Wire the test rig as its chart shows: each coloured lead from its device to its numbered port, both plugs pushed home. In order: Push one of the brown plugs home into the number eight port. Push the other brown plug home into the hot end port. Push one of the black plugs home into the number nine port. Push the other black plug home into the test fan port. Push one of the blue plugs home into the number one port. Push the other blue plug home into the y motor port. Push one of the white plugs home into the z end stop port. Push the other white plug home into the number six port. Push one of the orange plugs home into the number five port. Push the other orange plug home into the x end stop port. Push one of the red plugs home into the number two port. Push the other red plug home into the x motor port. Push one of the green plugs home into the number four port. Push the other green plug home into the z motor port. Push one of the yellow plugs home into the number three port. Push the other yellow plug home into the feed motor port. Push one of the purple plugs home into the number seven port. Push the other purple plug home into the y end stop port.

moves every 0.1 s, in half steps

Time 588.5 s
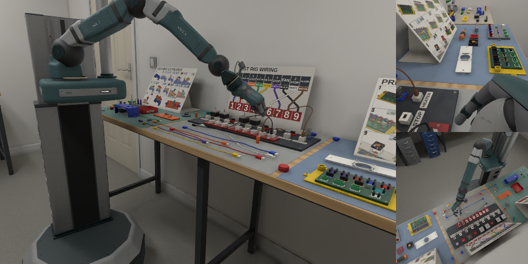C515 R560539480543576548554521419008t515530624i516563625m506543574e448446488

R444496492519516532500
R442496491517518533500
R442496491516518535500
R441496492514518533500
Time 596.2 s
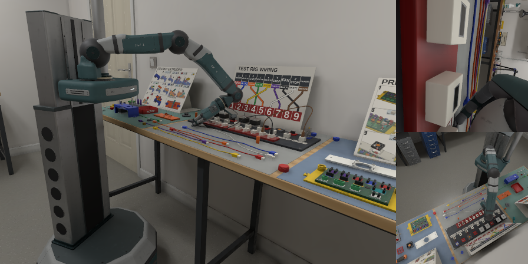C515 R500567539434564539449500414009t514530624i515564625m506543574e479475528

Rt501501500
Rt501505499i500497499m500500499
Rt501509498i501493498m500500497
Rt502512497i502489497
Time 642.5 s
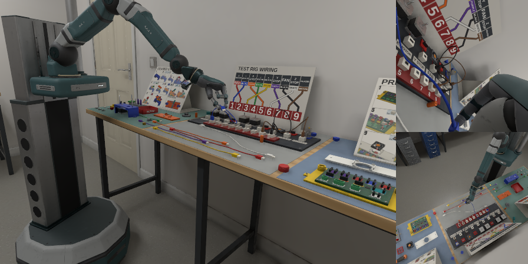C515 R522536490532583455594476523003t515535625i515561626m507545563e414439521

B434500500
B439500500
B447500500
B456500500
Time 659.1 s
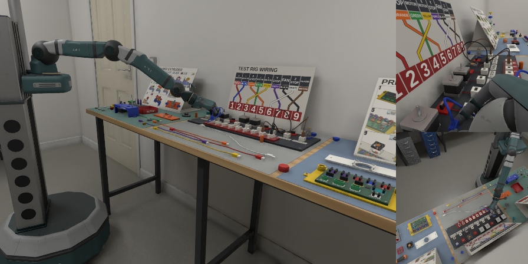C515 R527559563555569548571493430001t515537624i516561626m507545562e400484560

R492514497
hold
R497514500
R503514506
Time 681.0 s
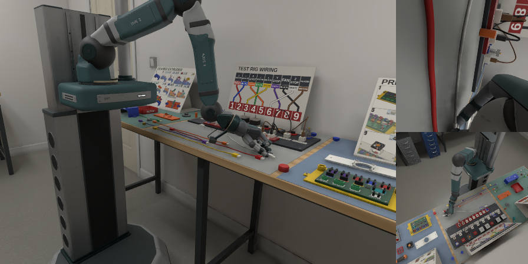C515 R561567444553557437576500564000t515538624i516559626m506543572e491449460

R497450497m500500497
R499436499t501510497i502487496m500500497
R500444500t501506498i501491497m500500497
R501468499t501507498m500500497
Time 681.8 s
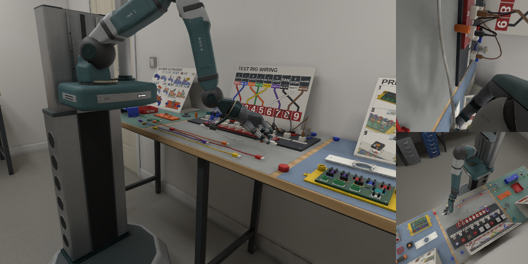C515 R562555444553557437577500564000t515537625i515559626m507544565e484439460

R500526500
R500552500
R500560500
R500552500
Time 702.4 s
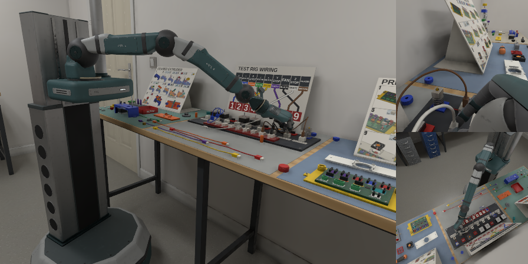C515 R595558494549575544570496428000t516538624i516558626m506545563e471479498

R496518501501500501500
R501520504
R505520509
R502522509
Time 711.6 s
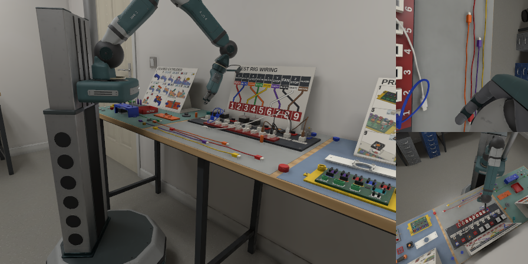C515 R512536530467576556475550417009t515530624i515564625m507544574e465424516

hold
hold
R500500500498504507500
R501500501495508515500
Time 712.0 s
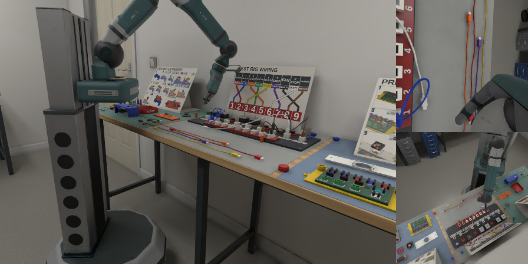C515 R512536531466576556475550417009t515530624i515564625m507544574e466424517

R504500502491510522500
R504502502489512526500
R504502502487512531500
R504504502486512532500
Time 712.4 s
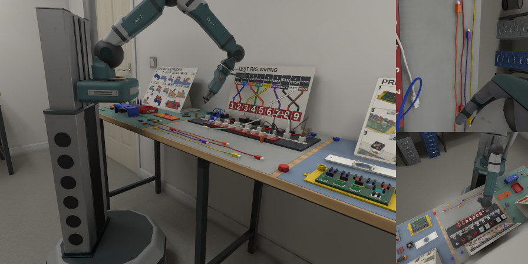C515 R513536531457573553459537416009t515530624i515564625m507544574e473431518

R504508502485512531500
R503514500485512531500
R503526500485510531500
R504542502483510529500
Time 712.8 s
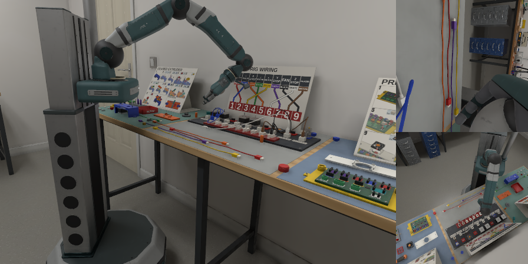C515 R513539531446569549447517417009t515530624i515564625m507544574e482443520

R504560502485508525500
R503572500488506519500
R500568500492504512500
R500554500
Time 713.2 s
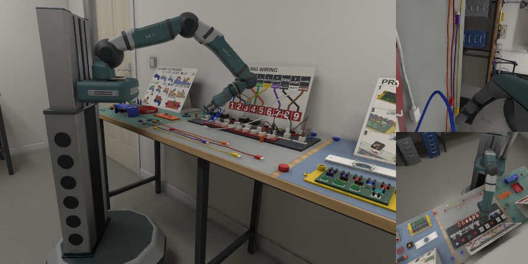C515 R513551531438564545442501419009t515530624i515564625m507544574e490460522

R500530500499500501500
hold
hold
hold
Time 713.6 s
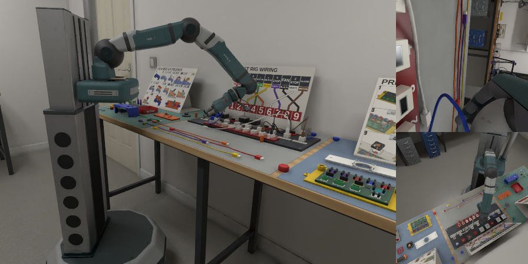C515 R513555532438564545442500419009t515530624i515564625m507544574e491463522

hold
R497522494500502500500t500498501i500502500
R496546490
R496552490500502500500
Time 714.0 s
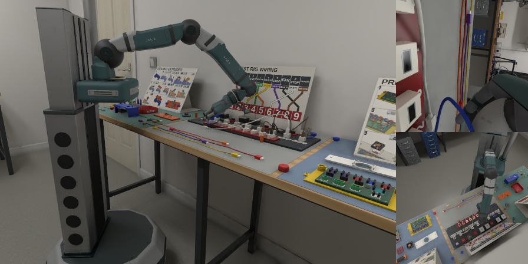C515 R513560531438564545441500419012t515528625i515565625m507544574e492466522

R499542493
R496528493500502500500
R492516488500502500500
R492494491
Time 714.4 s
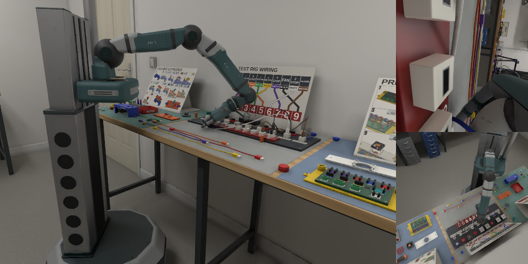C515 R512566529438564546440500420012t515528625i515566625m507544574e494470520

R496474496
R500458500499500499500
R501456501
R501470501
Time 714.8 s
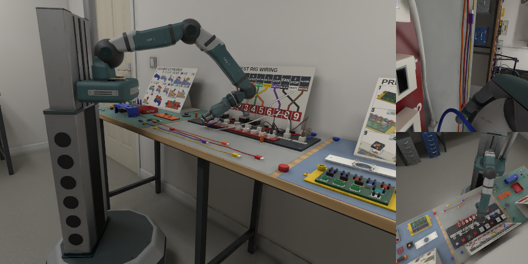C515 R512559528439565546439500421012t515528625i515566625m507544574e492464520

R500488503
hold
R500500500
hold
hold
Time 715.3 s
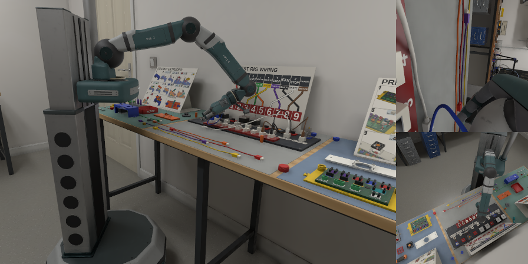C515 R512558529439564546439500420012t515528625i515566625m507544574e492463520

hold
R499500499
hold
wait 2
R504520504496502496500t500502500i500498500
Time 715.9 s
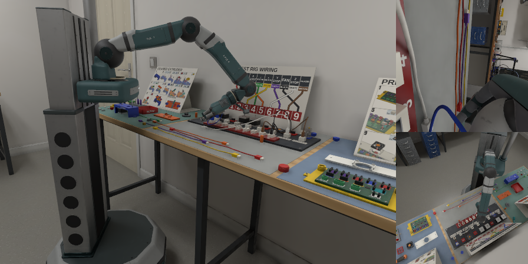C515 R512558528439564546439500420012t515528625i515566625m507544574e492463520

R508538509492502491500
R505548509495502491500
R503542506497502494500
R500528500
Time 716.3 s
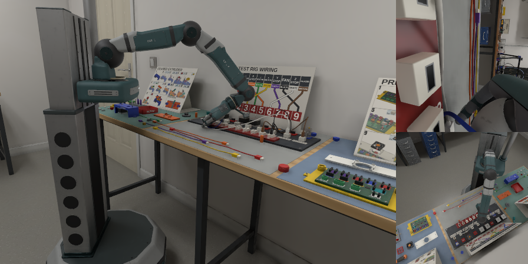C515 R513565530443569545439500421010t515529625i515564626m507544574e493467521

hold
Rt504499500
Rt505499500
Rt505505500i501495500
Rt504504500
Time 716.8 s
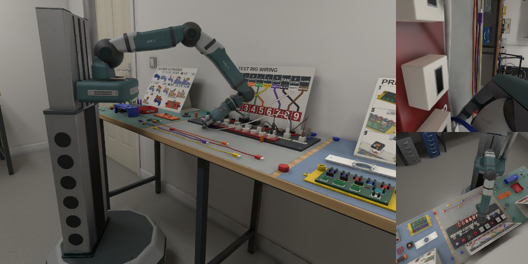C515 R513567530443569545438500421007t512531624i515564626m507544574e493468521

Rt503504501i501494500
Rt501503500i501492499
R500506500500500500500t501504500i501492499
Rt501505500i501491499
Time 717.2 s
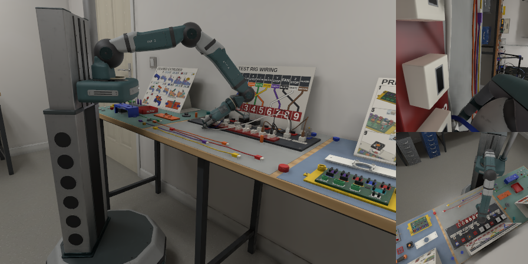C515 R513567530443569544438500421002t515536624i515562627m507544574e493468521

Rt501500500i501494499
Rt501507498i502488497m500500499
Rt501513496i503482494m500500497
Rt502516494i504479492
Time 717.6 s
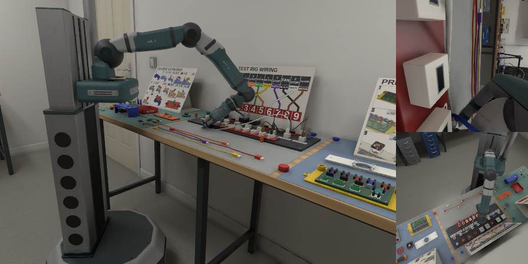C515 R513567530443569544438500421000t515538624i515561627m507544573e493468522

R501502499t502515495m500500497
R501482499m500500497
R501456499m500500497
R500426497t502513495i502483494m500500497
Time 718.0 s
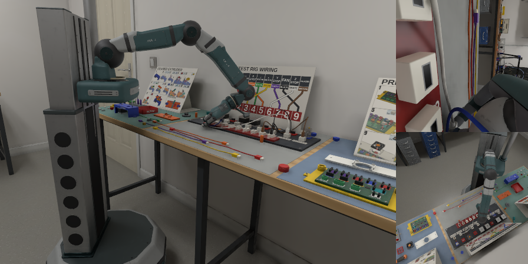C515 R513563530443569544438500421000t515538625i517559626m507544569e492465521

R499412499t501509497i500487496m500500497
R500410500t501507498i500489497m500500497
R500418500t501509497i501487496m500500497
R500432500t501509498i502489497
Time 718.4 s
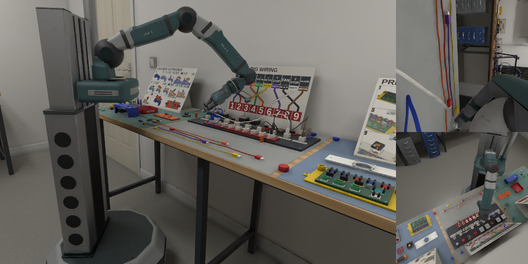C515 R513545530444570544438500421000t514536625i516558627m507544565e487452521

R500450500
R500474500
Rt502510497
hold
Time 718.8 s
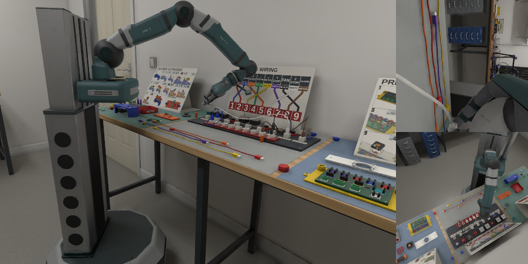C515 R513539530443569544438500421000t514536625i516558627m507544564e485449520

hold
R500500500
hold
R503500497502500496500
R509498492508498488500
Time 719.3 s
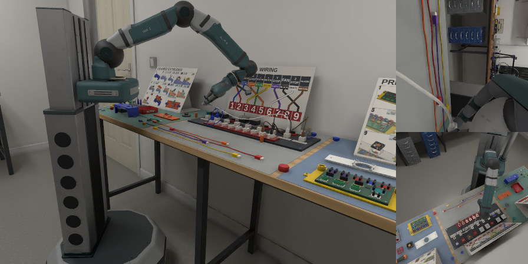C515 R513539530444570545438501421000t515536625i516558627m507544564e485448520

R515498486512496478500
R520496484517496471500
R522496482515494467500
R523496481516492464500
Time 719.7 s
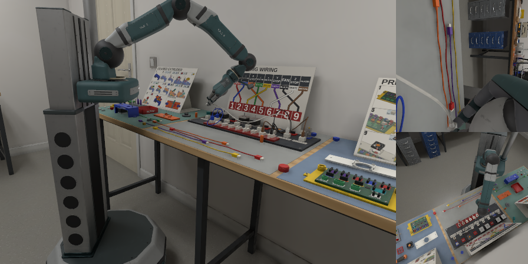C515 R517539527456574551443520421000t515536625i516558627m507544564e481441517

R523496481516490464500
R525496483513490464500t502512496i502487496m500501499
R525496483513490464500t502513496i502486495
R525496483510488464500t502511497i502487496
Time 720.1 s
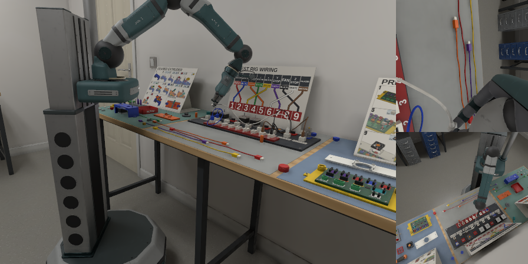C515 R523538523471577556456542420000t515537625i516558627m507545564e475433513

R525496483510488464500t501510497i501489496
R525496483507488463500t501509497i501490497
R523496484506486462500t501510497
R523496484506486462500t502512496i502488496
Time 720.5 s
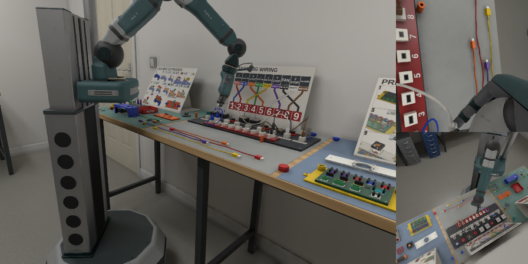C515 R528537520484579559474554420001t515536625i516558627m507545564e468426511

R525498483503486462500t502510497i502489497
R525498483501486463500i502490497
R525498483500484462500t501509497
R525496483499484463500t501511497i502488496
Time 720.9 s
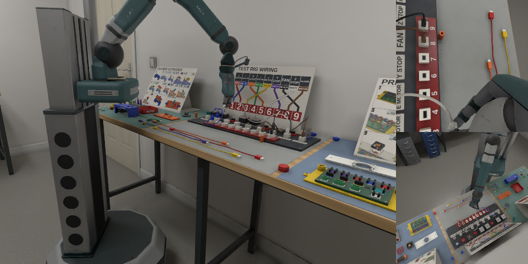C515 R535537516500580560501560420000t515536625i516558627m507545564e462421509

R523498481496484463500t501510497i501489496
R523498481496486463500i501490497
R523498481493486463500i501490497
R525496483491486464500
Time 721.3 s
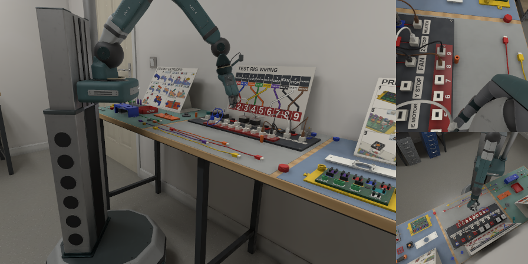C515 R540537513515580559525555420001t515536625i516558627m507545564e459418507

R525498483491486464500
R523498481489486464500m500499501
R523500481487486463500
R523504481486486464500
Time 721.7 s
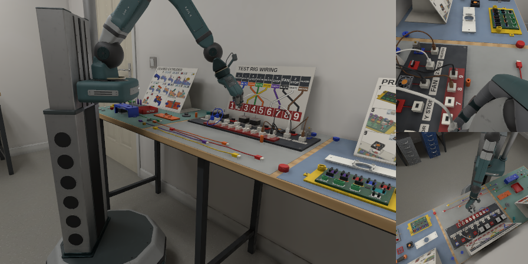C515 R546536509529578555545540420000t515536625i516558627m507544564e458418506

R525510483484488465500
R525518483484488465500m500500499
R523526484484490465500
R522532485484490468500t501512496i502488496
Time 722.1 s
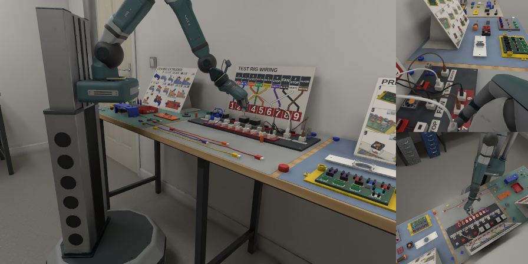C515 R551539506543575550560519422000t515536625i516558627m507544564e463422505

R518534487486492473500t502513496i503486495m500501499
R513530488488494478500t502512497i502488496
R509522492492496486500t501510497i501489497
Ri501490497
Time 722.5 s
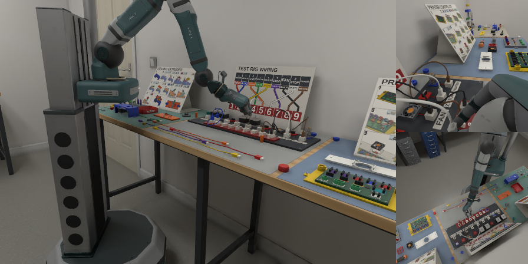C515 R555545503552572546565502424000t515536625i516558627m507545563e471429503

Rm500499501
Rt502509497
hold
hold
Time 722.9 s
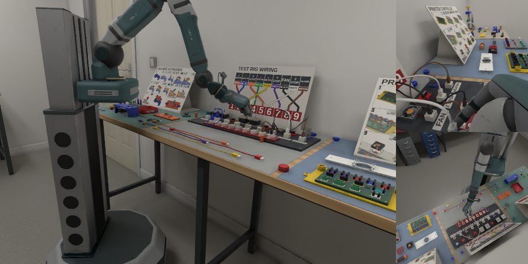C515 R555545503552572546565501424000t515536625i516558627m507544564e471429503

R500514508503500500500
R499528520
R501538521503498500500
R499536517503498500500
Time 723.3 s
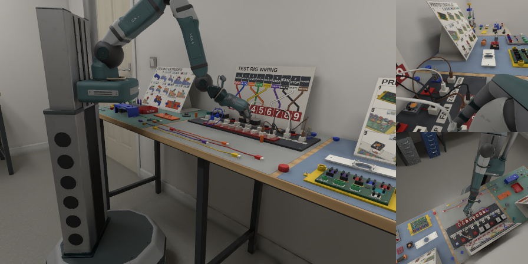C515 R555550506552571548566503425000t515536625i516558627m507544564e475432504

R498532510
R500528506
R501518501
R500506500
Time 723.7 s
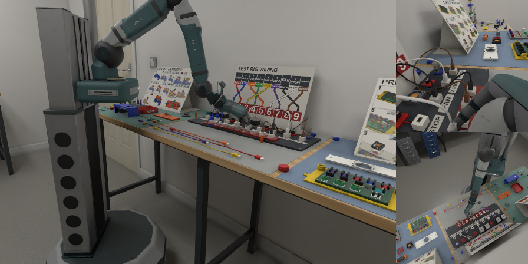C515 R555556508552570549566503425000t515536625i516558627m507544564e478437504

hold
hold
R500504500500500503500
R499506499
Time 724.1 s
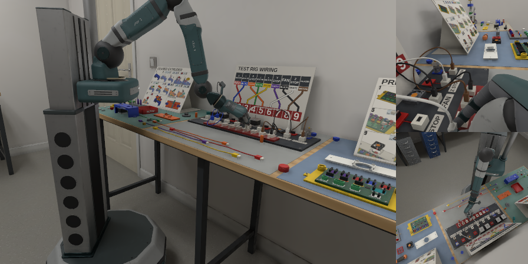C515 R555556507551571549566504425000t515536625i516558627m507544564e478437504

R499510499499500501500
R500510500
R500508500
Rt500511497i501489497
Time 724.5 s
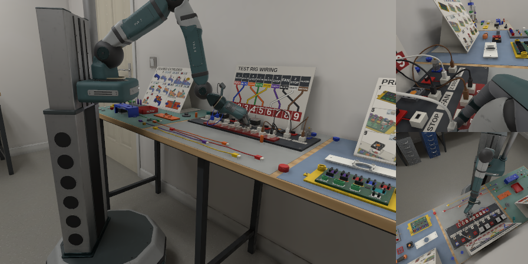C515 R554557507551571548566504425000t516536625i516558627m507544564e479438504

Rt500513496i501487496
Rt500514496i502486495m500501499
Rt501515495i503484494
R500506503t501521492i504477491
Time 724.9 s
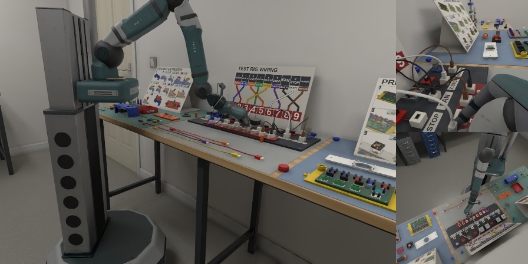C515 R554557507551571548566504425000t516537625i516558627m507545563e479438504

R501508504500498500500t502528487i505470486
R503510506t502529487
R503510506i503470485
R500512503
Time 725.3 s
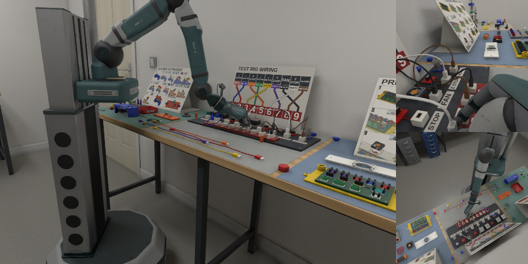C515 R555558508551571549566503425000t515538624i517558627m507545563e479438504

R496512498500500503500
R492514497
hold
R497512503
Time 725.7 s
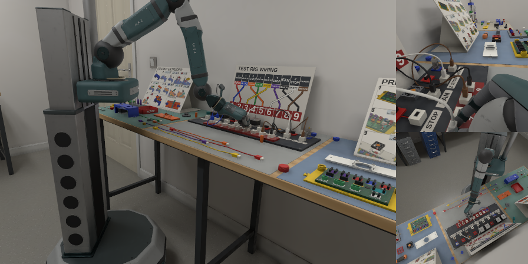C515 R554558507551571548566503425000t516538624i517558627m507545563e480439504

R504512507
R505514509
hold
R498512504
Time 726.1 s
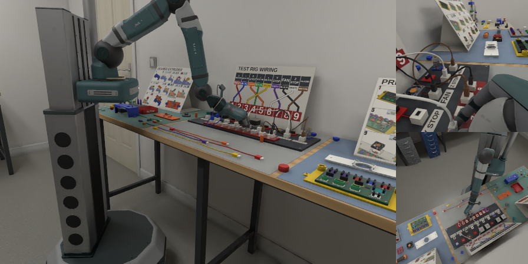C515 R554559508551571549566503425000t515538624i517558627m507545563e480439504

R494514500
R493514498
R494514500
R497514503
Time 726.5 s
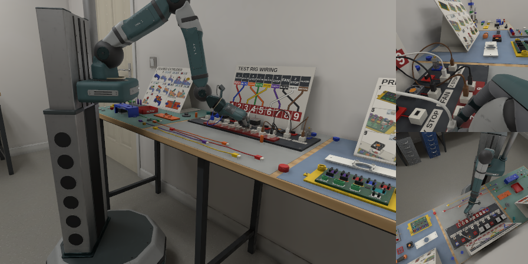C515 R554559507551571548566503425000t516538624i517558627m507545563e480439504

R498516504
hold
hold
R498512504
R500504503
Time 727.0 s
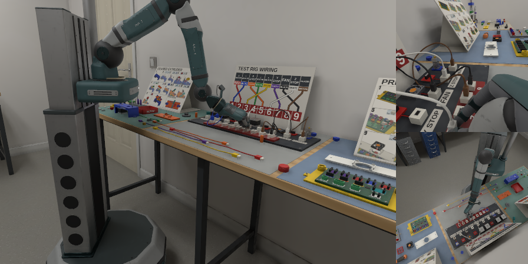C515 R554559508551571548566503425000t516538624i517558627m507545563e480440504

R501502504
hold
R500504503
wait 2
R500502503t502514495i502484494
R500500503t501500500i500499500
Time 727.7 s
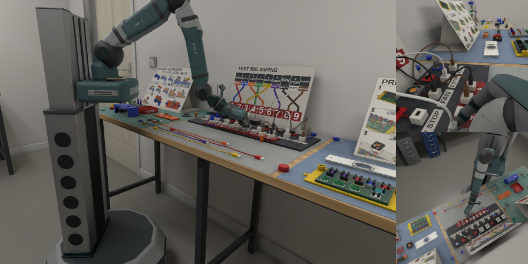C515 R554559508551571548566504425000t515538624i517558627m507545563e480439504

Rt500498500i500502500
Rt500496500i500503500
Rt500492500i499507499m500500502
R499498499i498505498m500498506
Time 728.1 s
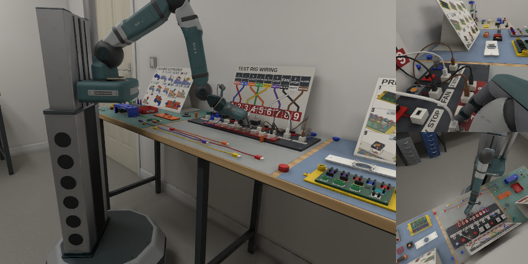C515 R554559508550571549566504425006t515534624i517563627m507545563e480439504

R488478490500502500500t500496500i498503498m500499504
R478456479500504500500i499499499m499499507
R473434476500506500500t501500500
R475426476500506500500m500500505
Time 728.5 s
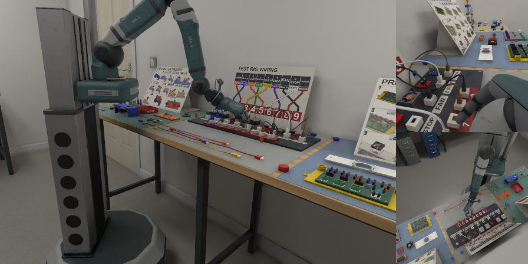C515 R551551505552571547565504424010t515530624i515565625m506543571e474432503

R482432484
R488448490500502500500m500500502
R494470497
R499490499
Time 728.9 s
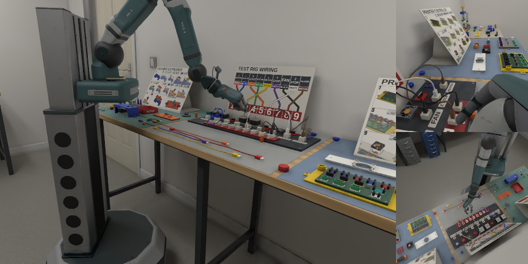C515 R548540502553571546563504422010t515529624i515565625m506543574e465423503

hold
hold
B499500498
B494500488
